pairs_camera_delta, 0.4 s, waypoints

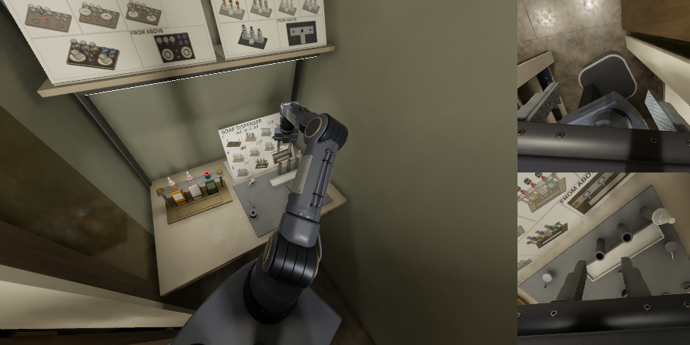R 132 -119 908, 0 67 74, 100 7 -6, 44. L -411 419 148, 0 66 75, -19 -74 65, 110. Base. Head -45 48. Camera 779, 0 -66 -75

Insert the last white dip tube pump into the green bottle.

R: position x=+97 y=-20 z=+33 rotation rx=+0.1 ry=+0.3 rz=-0.1 | L: position x=+0 y=+0 z=+0 | base forward=+0 left=+0 turn_left=+0.0
